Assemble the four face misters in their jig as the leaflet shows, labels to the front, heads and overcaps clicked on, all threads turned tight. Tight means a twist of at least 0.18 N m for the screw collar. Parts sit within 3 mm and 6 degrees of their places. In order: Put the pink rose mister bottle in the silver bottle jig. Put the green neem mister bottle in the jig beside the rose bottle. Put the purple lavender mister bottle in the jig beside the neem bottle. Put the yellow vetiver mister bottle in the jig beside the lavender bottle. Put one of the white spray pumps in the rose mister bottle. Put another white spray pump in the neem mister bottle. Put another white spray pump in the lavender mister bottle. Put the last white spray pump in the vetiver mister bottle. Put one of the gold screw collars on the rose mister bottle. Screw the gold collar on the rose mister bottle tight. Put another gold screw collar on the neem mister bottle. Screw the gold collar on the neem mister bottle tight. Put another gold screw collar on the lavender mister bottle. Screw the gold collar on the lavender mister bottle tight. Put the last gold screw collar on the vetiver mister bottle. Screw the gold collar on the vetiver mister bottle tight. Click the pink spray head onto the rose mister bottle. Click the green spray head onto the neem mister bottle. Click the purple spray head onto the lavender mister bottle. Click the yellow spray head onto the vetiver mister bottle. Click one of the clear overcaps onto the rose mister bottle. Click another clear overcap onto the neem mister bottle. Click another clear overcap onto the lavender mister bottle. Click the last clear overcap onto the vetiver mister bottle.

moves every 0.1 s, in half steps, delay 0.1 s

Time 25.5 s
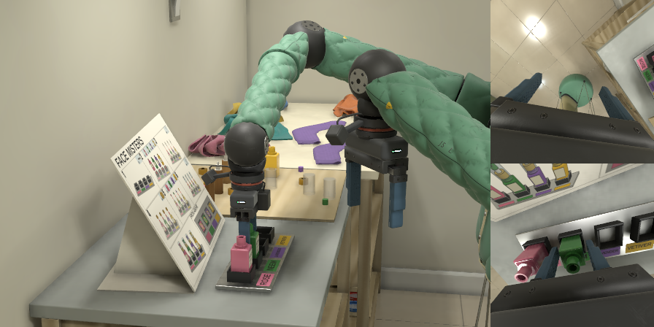C515 R499649640500600501520499598052e538558756 L549604558500600500459500591110e626606476

R502432502e509474495
R501422506e512470500
R499428532e516474525
R496444564500502500506e518484550
R489466593500506500500e521494570
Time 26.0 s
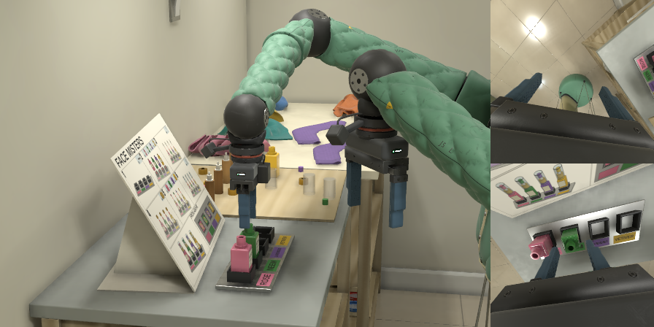C515 R499633645500600500520500598052e543550763 L549605558500600500459500591110e626605476

R487482605500508500500e522502577
R486492609500508500500e524508579
R487492607500508500500e526508575
R485494607500508500500e529510574
R482494609500508500500e527512569
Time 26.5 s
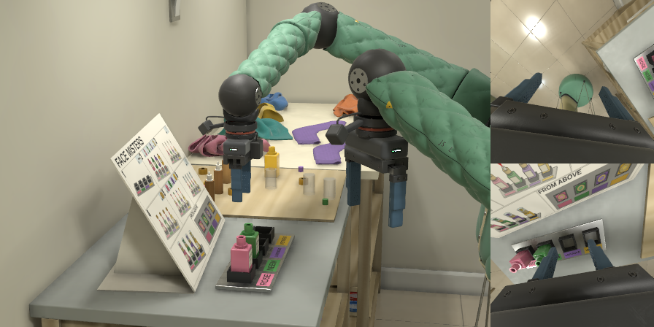C515 R495629671500600500527500596058e552550785 L549604558500600500459500591110e626606476

R478494608500508500500e528514567
R478494608500508500500e528514561
R474494607500508500500e529516557
R472494607502508500500e528516553
R471494605502508500500e525518549
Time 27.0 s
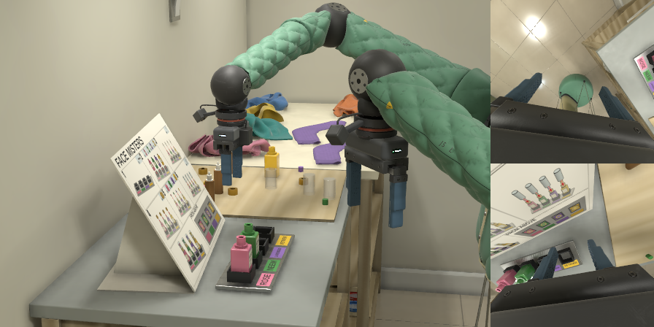C515 R489629699500600499533501594058e562553804 L549604558500600500459500591110e627606476

R469494604500508500500e523518544
R465494604500508500500e522520540
R463494603500510500500e521520536
R461494601502508500500e516518529
R459494601502508500500e514518527
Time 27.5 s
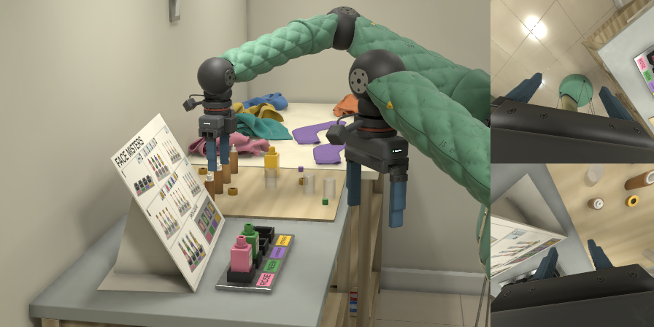C515 R480628726500600500541500591058e570556816 L549604558500600500459500591110e627606476

R458494598500508500500e511518522
R456496598500508500500e505522517
R451494599500508500500e502520512
R450496597502508502500e497518506
R448494597502508502500e492518501
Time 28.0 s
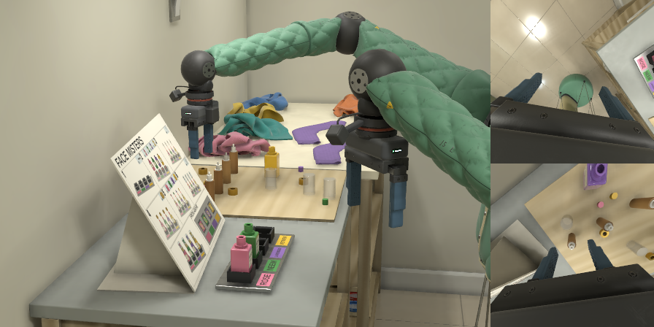C515 R468627752501600500547500588058e573560822 L549604558500600500459500591110e627606476

R450496595500508500500e488520498
R454502584500508500500e487522496
R462510571500508502500e483522493
R474518548
R485520530502502500500
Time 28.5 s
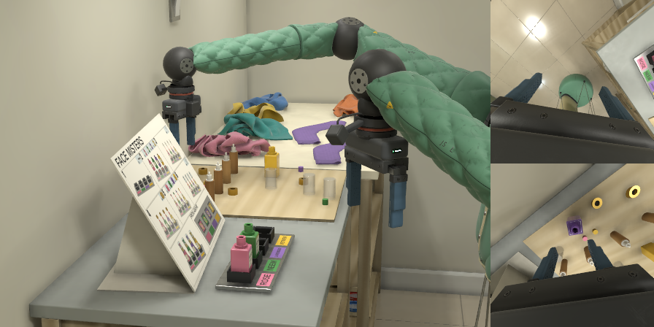C515 R456629773500600499553500585058e572564823 L549604558500600500459500591110e627606476

R494514513502502500500
hold
R504498503
hold
hold
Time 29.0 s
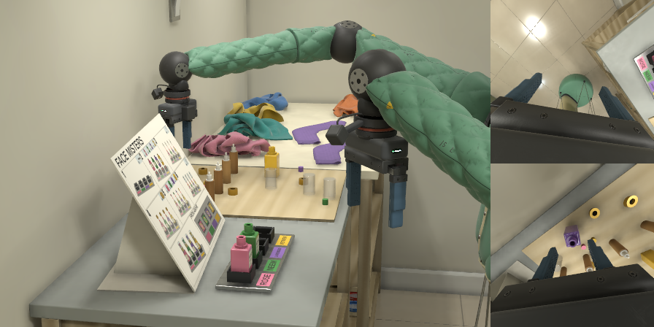C515 R454631776500600500554500584058e572566823 L549604558500600500459500591110e627606476

hold
hold
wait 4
R504516501500502500500
R504536499500506500500
R504558501e487526496
